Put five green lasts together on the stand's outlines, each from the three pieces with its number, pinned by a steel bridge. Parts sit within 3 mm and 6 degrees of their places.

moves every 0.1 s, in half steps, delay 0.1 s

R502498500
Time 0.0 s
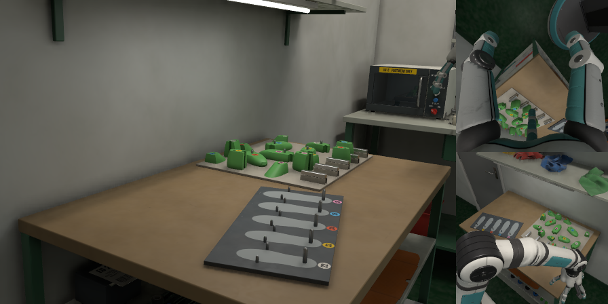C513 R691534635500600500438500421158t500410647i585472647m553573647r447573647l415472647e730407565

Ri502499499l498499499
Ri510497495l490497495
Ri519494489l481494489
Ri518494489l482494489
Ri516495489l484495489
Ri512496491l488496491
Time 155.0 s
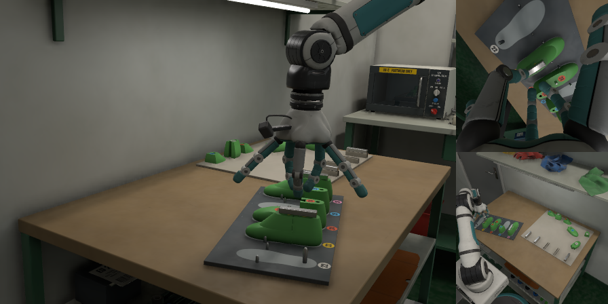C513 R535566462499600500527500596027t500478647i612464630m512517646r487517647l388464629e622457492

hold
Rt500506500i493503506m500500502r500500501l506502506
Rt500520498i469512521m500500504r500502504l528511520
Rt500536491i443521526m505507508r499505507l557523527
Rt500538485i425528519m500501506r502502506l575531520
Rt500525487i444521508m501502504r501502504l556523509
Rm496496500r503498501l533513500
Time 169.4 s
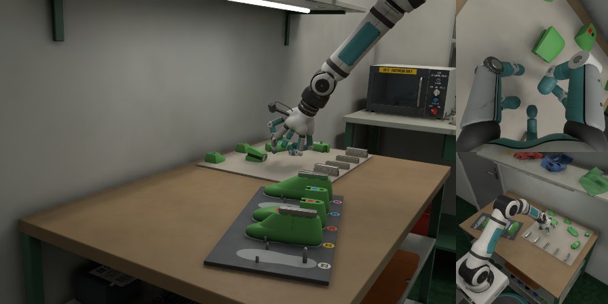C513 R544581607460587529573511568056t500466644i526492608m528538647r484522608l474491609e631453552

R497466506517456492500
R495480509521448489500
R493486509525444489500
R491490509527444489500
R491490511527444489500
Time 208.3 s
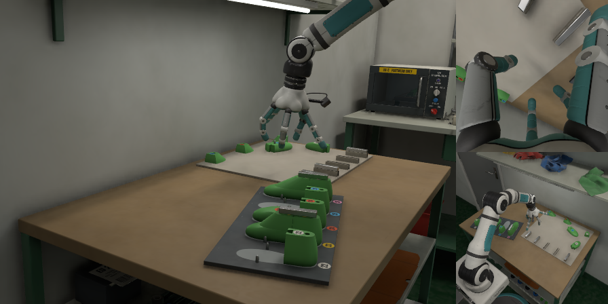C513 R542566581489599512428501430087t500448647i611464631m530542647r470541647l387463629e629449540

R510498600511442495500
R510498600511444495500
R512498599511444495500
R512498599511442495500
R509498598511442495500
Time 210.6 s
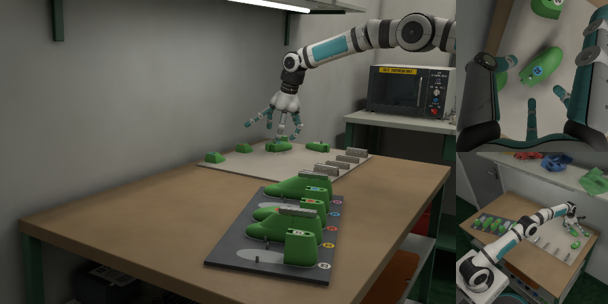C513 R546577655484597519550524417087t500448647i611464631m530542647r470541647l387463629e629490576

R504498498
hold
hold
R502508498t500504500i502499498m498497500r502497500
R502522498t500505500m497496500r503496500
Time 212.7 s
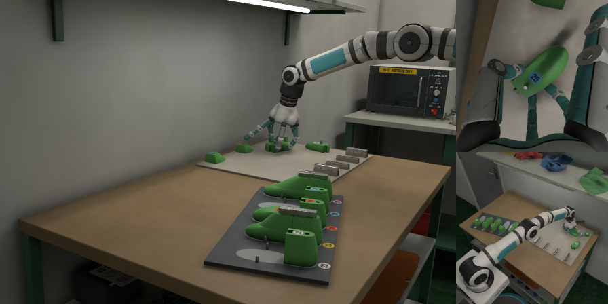C513 R546587654484597519551524417052t500467647i611464631m519527647r480529647l390464631e628497576

Ri493502505l506502505
Ri494502505l506502505
Ri494502504l506502504
R505498489i494502504l503501502
R506498479
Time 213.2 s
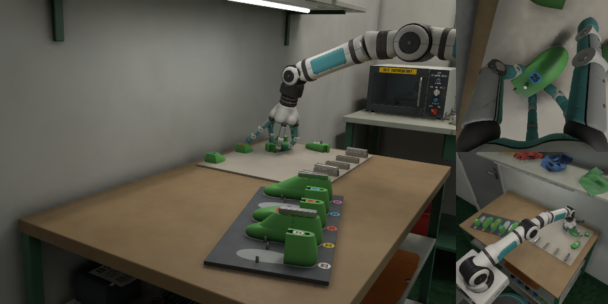C513 R546587654484597519551524417051t500467647i600467640m518527646r480529647l399467639e628497576

R506498463i497501502m498493498r502492498l503501502
R506498449
R509498437
R510498432
R510498432
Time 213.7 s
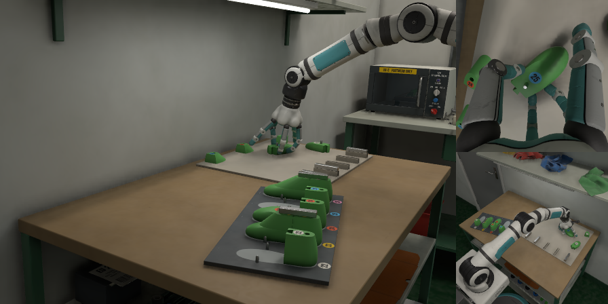C513 R548587644484597519550525417051t500467647i595469643m518527646r480529647l403469642e628482572

R510498432t500511496r501491497
R509498439
R508498447m499492497l501500500
R506498461
R503498473l501500501
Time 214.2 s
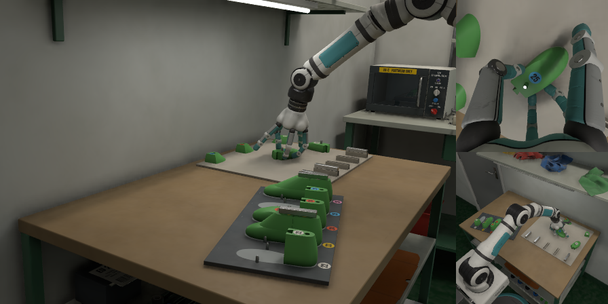C513 R550587625484597519551525417051t500467647i595469643m518527646r480528647l404469642e628468563

R505498487m500492498l503501502
Rl502501501
Rl498500499
Rr501491497l499500499
hold
Rl499499499
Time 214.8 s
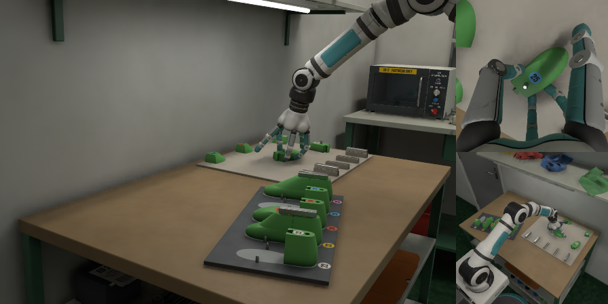C513 R550587623484597519551524417051t500467647i595469643m518527646r480529647l405469643e628467562

R502498502l501500500
R502498504m501492498l502501501
hold
Rl503501501
R502498500
Rr500491498l503501501
Rt500505498m501496499r500495499l500500501
R502496500t500501500m499500500r499500500l498500500
Rt500499500m500501500
Rm501501500r499501500
Rt500499500r499501500
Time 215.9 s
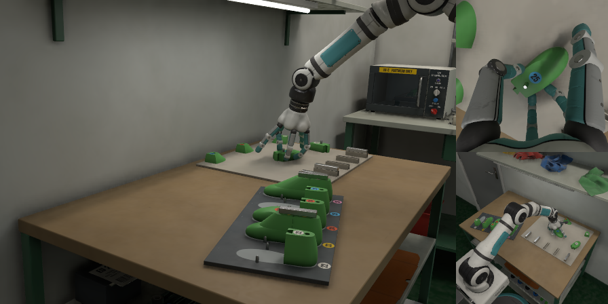C513 R550587623484597519551524417054t500465647i595469643m518528647r479529647l407471644e628467563

Rt500499500m502501500r499501500
Rt500495500i501500499m503504500r497504500l499499499
Rt500492500i509497494m505506500r496506500l491497494
Ri511497493m505505500r497504500l489496493
Ri511496492l488496492
Ri507498494l489496492
R502492500t500498499m502502500r499501500l492497493
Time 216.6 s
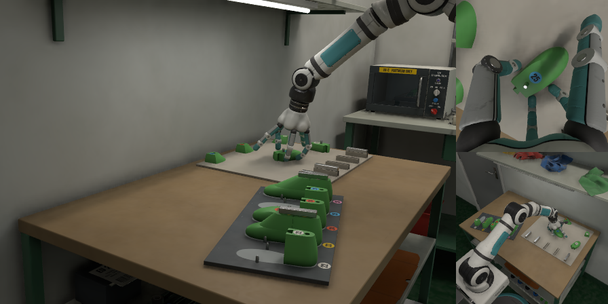C513 R550587623484597519551524417069t500457647i605466636m524534647r475535647l397467638e628467563

R502480500t500495499i504499496m503504500r497504500l494498495
R502464500t500493500m505506500r495506500
R502444502496498498500i505498496
R507444507489496493500t500497500l496499496
R514464516482492488500l497499497
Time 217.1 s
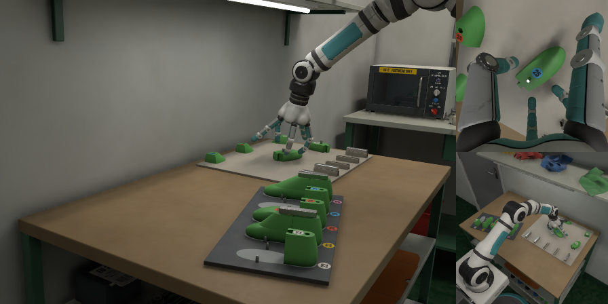C513 R550580623484597518551523417082t500451647i606466636m529540647r471540647l390464632e630463562

R516492518476488487500i504499497
R512510515479490488500i504499496l497499497
R507518507485492490500
R502516502489494495500
R502508500494498499500l498499498
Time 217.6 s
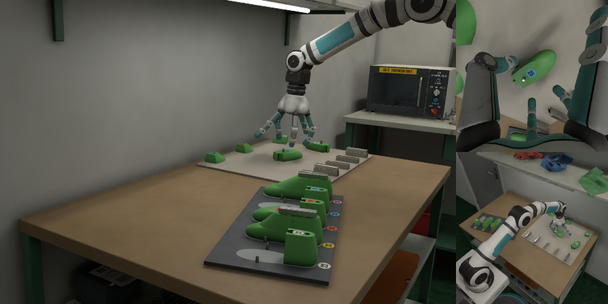C513 R553578626495600500560503420085t500450647i611464631m530541647r470541647l388464630e629473568

R504502500498500498500
hold
hold
hold
R502508500t500503500m498498500r502497500
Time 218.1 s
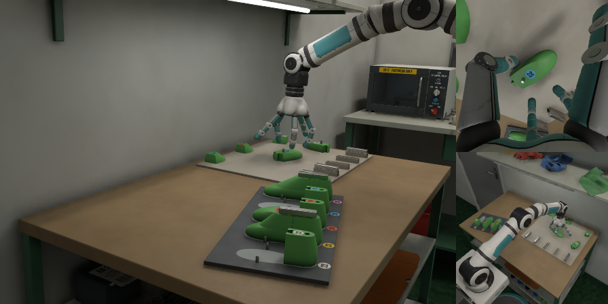C513 R553579626496600497560500420085t500450647i612464629m530541647r470541647l387463629e628476569

R502520500t500505500m497496500r503496500
R502532500t500505500m497496500r503496500l501500500
R502538500t500505500m497496500r503496500
R504534500t500505500m497496500r503496500
R502524500t500505500m497496500r503496500
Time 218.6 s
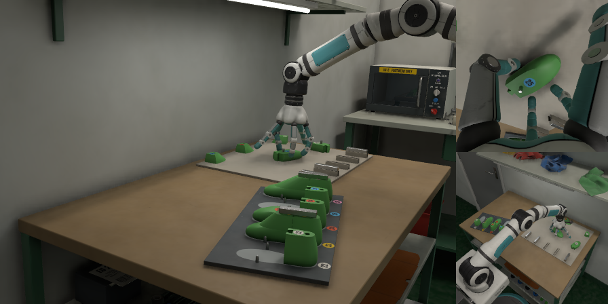C513 R553587626496600497560499420073t500456647i612464629m527536647r474536647l390464632e627480570

R502512500t500505500m497496500r503496500
Rt500505500m497496500r503496500
Rt500505500m497496500r503496500
Rt500505500m497496500r503496500
Rt500505500m497496500r503496500
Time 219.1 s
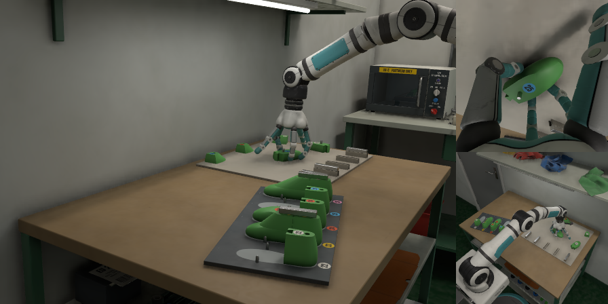C513 R553590626496600497560500420058t500464647i612464629m522530647r478530647l392465633e627482570

Rt500499500m497496500r501499500
Rt500503499m499498499r502497499
Rt500508497i497501503m496495498r505493497l498499498
Rt500514495i494502505m494492496r507490496l501500501
Rt500514495i494502505m493491496r507489496l504501503
Rt500514495i494502505m493490496r507489496l505502504
Ri494502505m494490496l505502504
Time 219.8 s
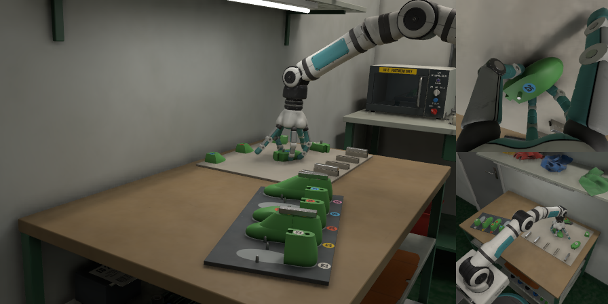C513 R553590626496600497560500420053t500466646i608465633m520528646r480529647l394465635e627482570

Ri494502504l506502504
Ri494502504
R502494500i494502504l504501503
R502482500i493502504r506489496l505502503
R502464498i493502504l504501502
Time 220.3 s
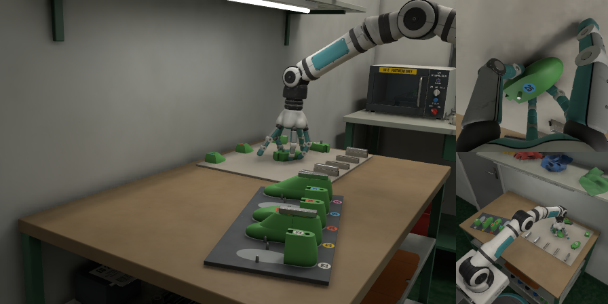C513 R553589626496600497560500420053t500466646i598468640m520528646r480529647l401468641e627481570

R503438492500506500500i493502504l501500500
R500418482500516500500i494502503l502501501
R496424462500536500500l503501502
R493444444500554500500
R493464436500564500500
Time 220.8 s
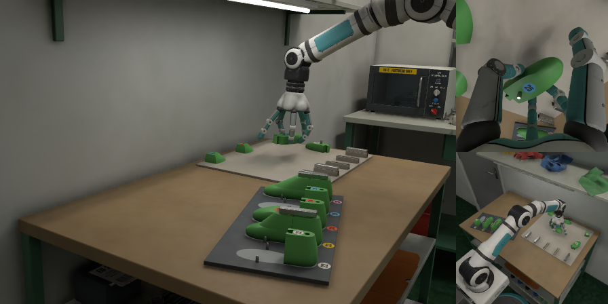C513 R552574622495600498548500412053t500466646i590471645m520528646r480529647l406469643e629470566

R493476436500566500500
R493486436498568500500
R490490435498568500500m495490496r505488496l499500499
R492492434498568500500
R493494436500568500500
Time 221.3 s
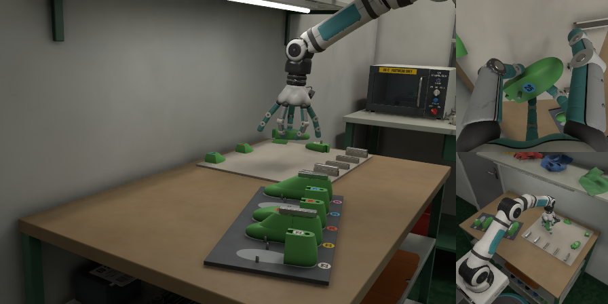C513 R549568604495600501486500401053t500466646i589471645m520528646r480529647l408470644e630458556

R493496436500566500500l502501501
R493496436498566500500
R493496436498568500500
R493496436500568500500
R491496437500568500500
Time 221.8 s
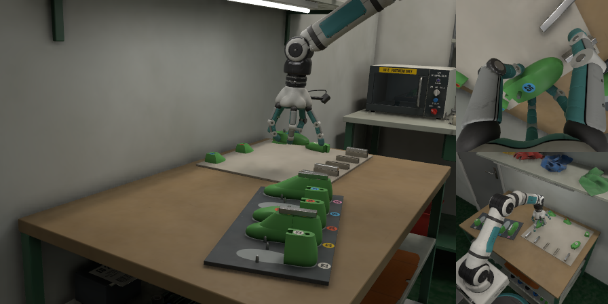C513 R547567586496600503429500430053t500466647i589471645m520528646r479528647l409471645e629452546

R490496435498568500500
R493496436498568500500
R493496436500568500500m496489497l501500500
R493496436500568500500
R493496436500568500500
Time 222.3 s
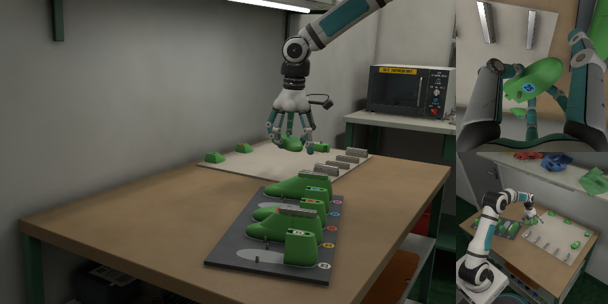C513 R544567568499600505401500488053t500466647i589471645m520528646r479528647l410471645e627450538

R493496436498568500500
R493496436498568500500
R493494436500568500500
R491496437500566500500
R491496437500566500500
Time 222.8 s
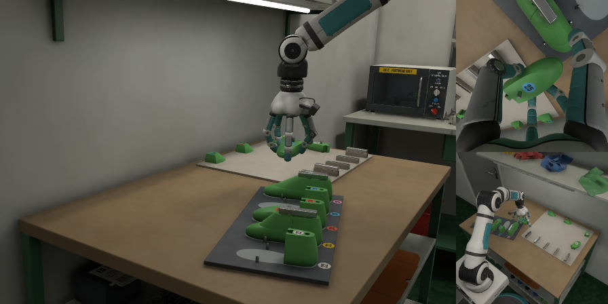C513 R541567550503600505414500551053t500465647i589471645m520527647r480528647l410471645e625450530

R493496436498568500500
R495496436498568500500
R493496438500568500500
R493498438500568500500
R493500436500568500500
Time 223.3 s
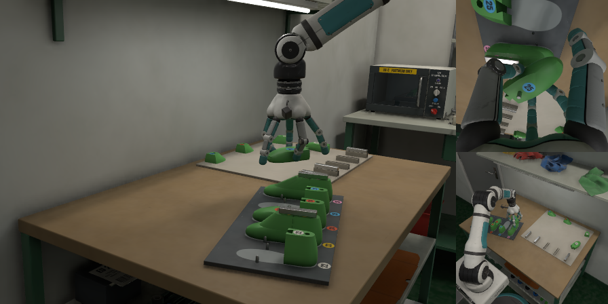C513 R539566532505600502462500593053t500465647i589471645m520527647r480528647l410471645e623452523

R492502434500566500500
R492504434500562502500
R493512436498550502500
R493520444498534500500
R496524464500518500500m496489496r504489496l501500500
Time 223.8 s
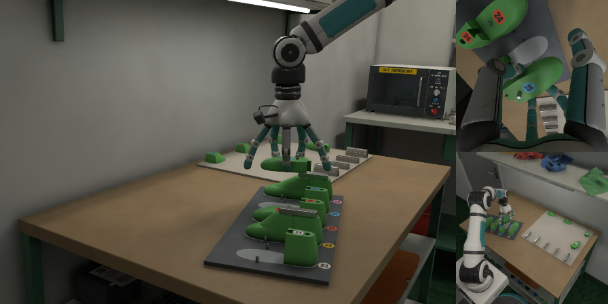C513 R536569514505600499520500598053t500465647i589471645m520527647r480528647l410471645e621454515

R500522484
R504512498500502500500
hold
R502496500498500502500
R502496500
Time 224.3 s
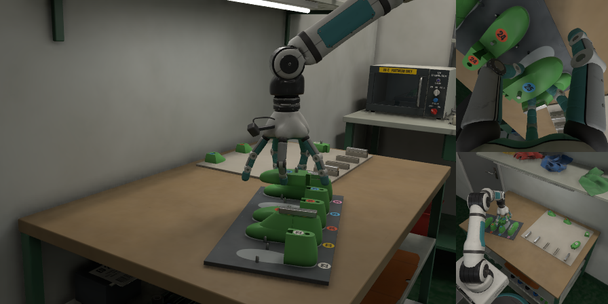C513 R535574509506600499529499596053t500465647i589471645m520527647r480528647l411471645e619457513

R502496502500500500500
hold
hold
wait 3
R504500502
R504504502
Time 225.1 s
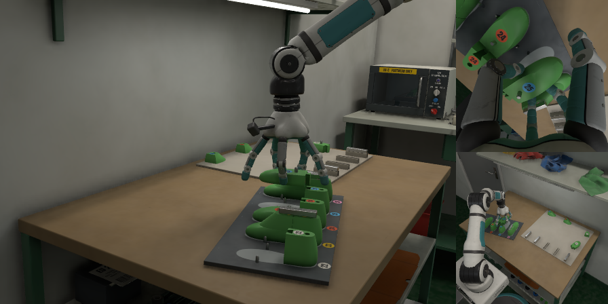C513 R535574509506600498529500596053t500465647i589471645m520527647r480528647l411471645e619457513

R504506502
R504506502
R504508502
R502508500
R502504500m497489495r503488496
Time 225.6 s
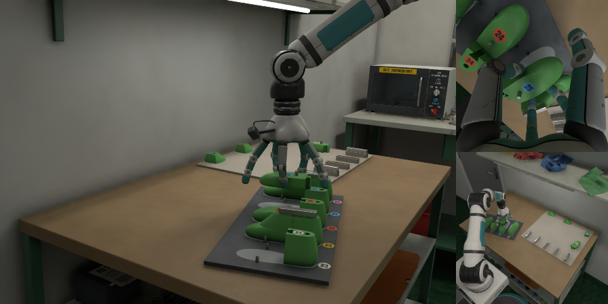C513 R535576509506600498529500596053t500465647i589471645m520527647r480528647l411471645e618458513

hold
R502498502500500502500
hold
hold
R504498500m498491497
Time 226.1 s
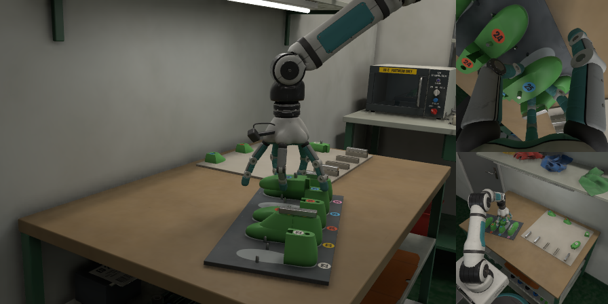C513 R535577509505600498529500596052t500465647i589471645m520526645r479527647l411471645e618458513

hold
R504500500502500504500
R504504502503498510500
R504514502503498508500
R504524500
R504532500
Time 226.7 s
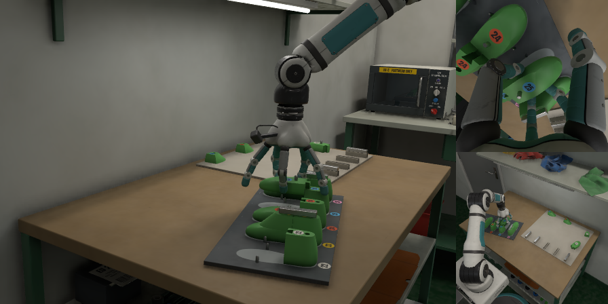C513 R535579509501600500528499596052t500465647i589471645m520526646r479527647l411471645e619457513

R504532500
R504530500
R502526500
R502516500
R502504502
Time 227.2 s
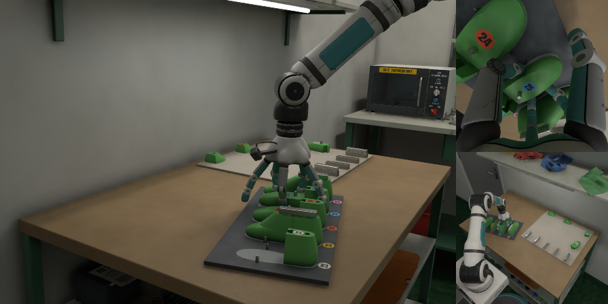C513 R536588509501600501528499596052t500465647i589471645m520526646r479527647l411470645e616462512

R504500502
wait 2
R504498502t500508497m499495499r501494498
R504496502t500501500m500499500r500499500l501500500
Rt500499500m500501500r500501500l500501500
Rm501501500r499501500l499500500
Rt500500499l499500500
Rt500499500i502499499m501501500r499501500l498500499
Rt500495500i503499499m503504500r497504500l497500499
Rt500492500i512496493m505506501r496506500l490499494
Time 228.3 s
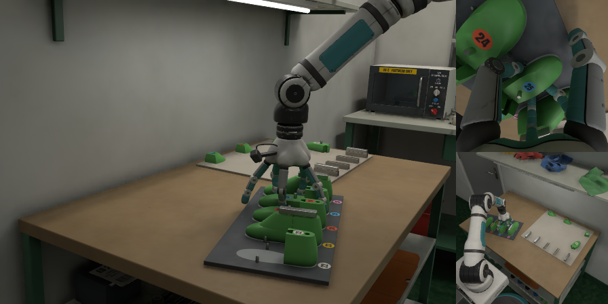C513 R536589509501600501529499596057t500462647i589471645m521528646r478529647l410469644e616462513

Rt500495500i513496492l486498492
Ri513496492l479495485
R502496500i511496492m501502500l486496490
R502484500t500497500i509497492m502504500r498503500
R502466500i506498494m502504500r498503500
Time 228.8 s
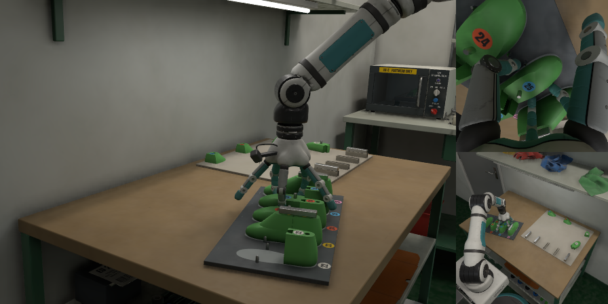C513 R536589509501600501528499596070t500456647i606466635m525534647r474535647l390465631e616462513

R504438500i505499496m502503500l499499499
R504416504
R512416533500502500500
R524432566
R533458593500506500500
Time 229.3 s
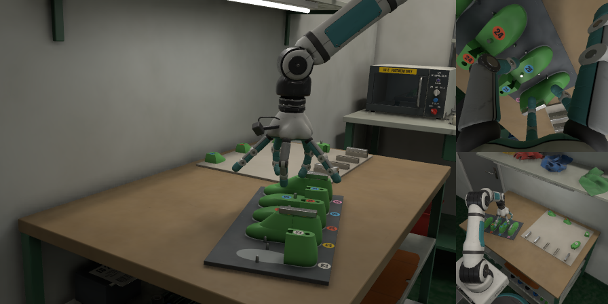C513 R537572512500600501529499596077t500453647i613463629m527538647r472538647l388463629e622453514

R539480606500510500500
R539494612502512500500
R539498612502512500500
R541500612502512500500
R541500612502512502500
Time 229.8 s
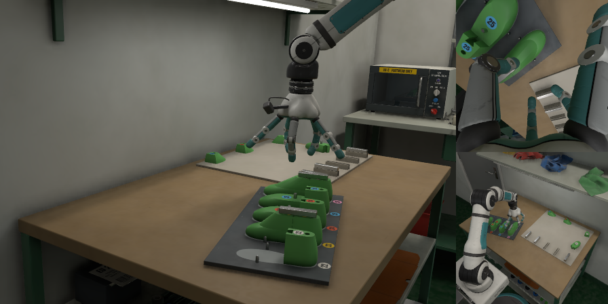C513 R546567540500600501537499593078t500453647i613464629m527538647r472538647l388463629e629446527

R539500612502514502500
R539500612502514502500
R539500612502512502500
R541500612500512500500
R541500612500512500500
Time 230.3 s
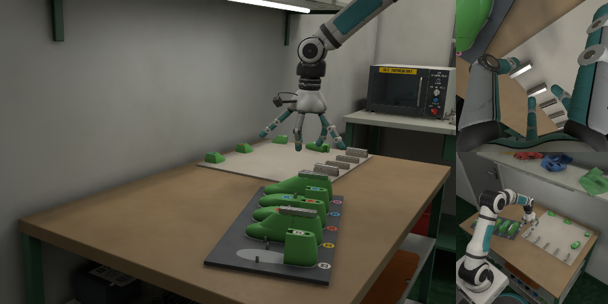C513 R556567572499600502548499588078t500453647i613464629m527538647r472538647l388463629e634444540

R539500612502512502500
R539500612502512502500
R539500612502512502500
R541500612502514502500
R541500612502514502500
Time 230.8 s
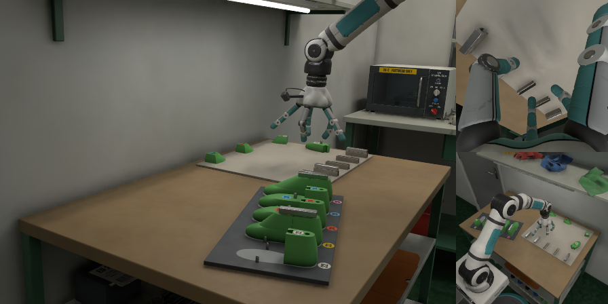C513 R567568606498600502559500580078t500453647i613464629m527538647r472538647l388463629e638449557

R539500610502512502500
R539502610502512500500
R539502612502512500500
R541502612500512502500
R541508608500512502500
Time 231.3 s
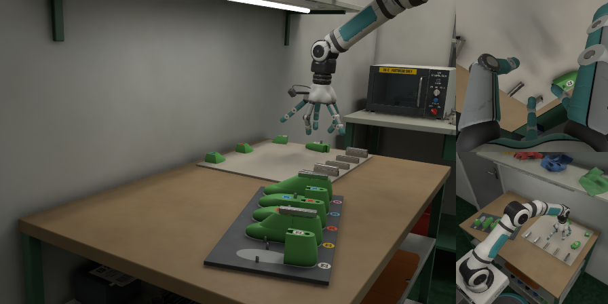C513 R576569635498600503568499573078t500453647i613464629m527538647r472538647l388463629e641457569

R536518602502512502500
R530528583502508502500
R523536562502504502500
R514534537
R506526513
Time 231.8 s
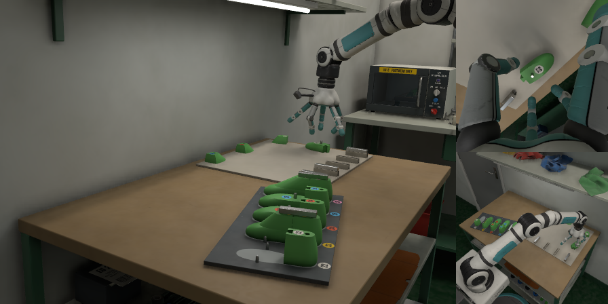C513 R585575660496600503574501567078t500453647i613464629m527538647r472538647l388463629e644474582

R502514502502500500500
hold
hold
hold
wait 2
R500498496
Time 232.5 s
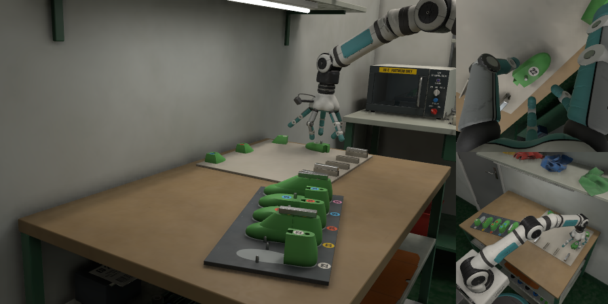C513 R585579662496600504574500567078t500453647i613464629m527538647r472538647l388463629e643477584

hold
R502496498
hold
hold
R502510498t500504500m498497500r502497500
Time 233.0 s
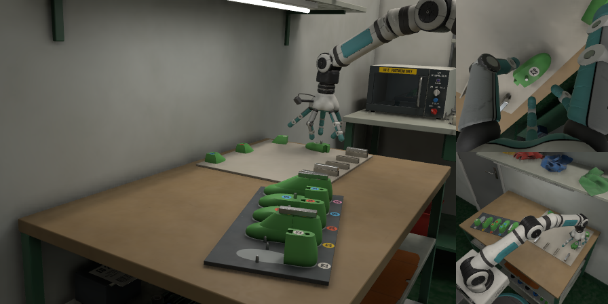C513 R585579662496600504574500567078t500453647i613464629m527538647r472538647l388463629e643477584

R502522498t500506500m497496500r503496500
R500532500t500506500m497496500r504496500
R500536500t500506500m497496500r504496500
R502534498t500506500m497496500r503496500
R504524498t500506500m497496500r503495500
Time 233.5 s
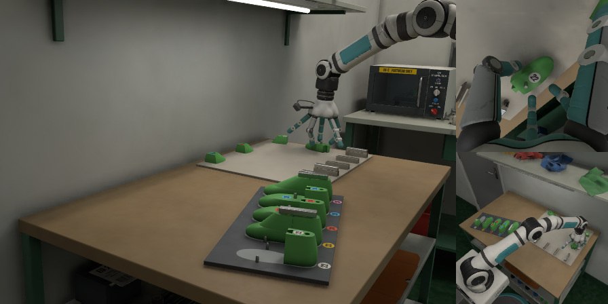C513 R585586662496600504574500567066t500460647i613464629m524534647r476534647l388463629e643481585

R502512498t500506500m497496500r503495500
Rt500506500m497496500r503495500
Rt500506500m497496500r503495500
Rt500501500m497496500r503495500
Rt500500499m497496500r501499499
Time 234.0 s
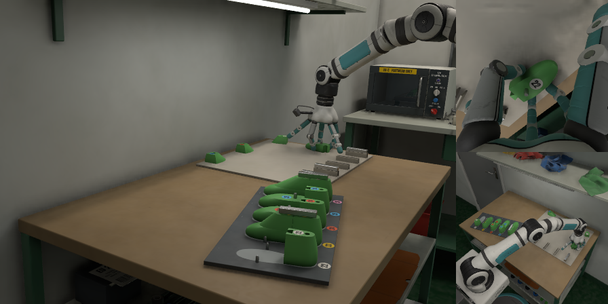C513 R585590662496600504574500567051t500468648i613464629m520528647r480527647l388463629e642483585

Rm497496500
Rt500506498m499498499r503496498
R502498498t500512496i497500502m497495497r505492497l504501503
Rt500516494i494501505m494492495r507489496l506502505
Rt500516493i494502505m493490495r507488495l506502505
Rt500515494i494502505l506502505
Ri494502505m495490496l506502505
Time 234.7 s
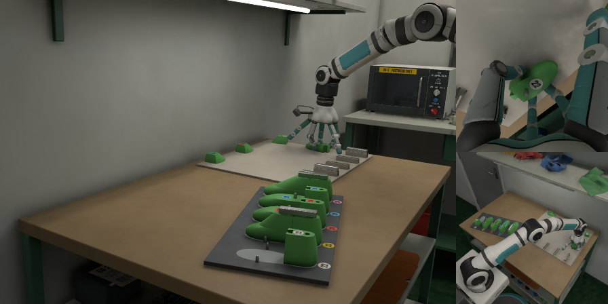C513 R585590662496600504574500567046t500470647i607465634m517525646r482526646l393465634e642483585

R502494498i494502505l506502504
R502480500i494502504l506502504
R502460498i494502504l506502504
R499434490l506502504
R495416474500498500500i495502503l507502504
